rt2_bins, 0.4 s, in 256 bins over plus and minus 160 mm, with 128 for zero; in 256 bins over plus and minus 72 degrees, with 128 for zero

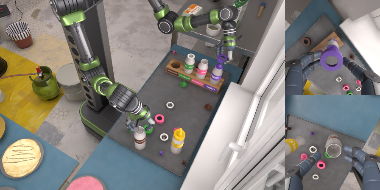R 554 -350 188, 0 0 -100, -86 -51 0, 52, tips 0 -35 145, 12 34 147, -12 34 146. L 676 228 238, 0 0 -100, 77 -64 0, 44, tips 0 30 145, 12 -31 146, -12 -31 146. Base. Camera 885 -777 1137, -36 49 -79, 81 59 -1

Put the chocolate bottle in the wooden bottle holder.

0 125 128 112 129 129 127 149 128 128 128 128 128 128 128 128 128 128 127 117 127 130 127 198 128 128 128 128 128 128 128 128 128 128 128 128
